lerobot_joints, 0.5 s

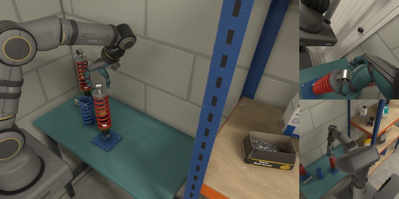R joints 8 18 -7 90 30 97 -133, 412 -8 306, 0 0 -100, -43 90 -1, 57, tips 13 4 105, 18 73 105, 3 74 105. Torso joints 519. Base. Camera -43 -564 785, 64 46 -62, 59 -81 1
{"j1.pos": 7.8, "j2.pos": 18.4, "j3.pos": -6.9, "j4.pos": 89.6, "j5.pos": 29.5, "j6.pos": 97.1, "j7.pos": -133.4, "grip.pos": 70, "thumb_x.pos": 12.7, "thumb_y.pos": 4.1, "thumb_z.pos": 104.7, "index_x.pos": 17.7, "index_y.pos": 73.1, "index_z.pos": 105.0, "middle_x.pos": 3.5, "middle_y.pos": 73.8, "middle_z.pos": 105.0, "t1.pos": 519.4, "forward.pos": 0.0, "left.pos": 0.0, "turn_left.pos": 0.0}

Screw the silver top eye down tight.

{"j1.pos": 7.8, "j2.pos": 18.4, "j3.pos": -6.9, "j4.pos": 89.7, "j5.pos": 29.5, "j6.pos": 97.1, "j7.pos": -133.4, "grip.pos": 50, "thumb_x.pos": 12.9, "thumb_y.pos": 11.6, "thumb_z.pos": 104.7, "index_x.pos": 17.7, "index_y.pos": 62.7, "index_z.pos": 105.1, "middle_x.pos": 3.5, "middle_y.pos": 64.3, "middle_z.pos": 105.1, "t1.pos": 519.4, "forward.pos": 0.0, "left.pos": 0.0, "turn_left.pos": 0.0}
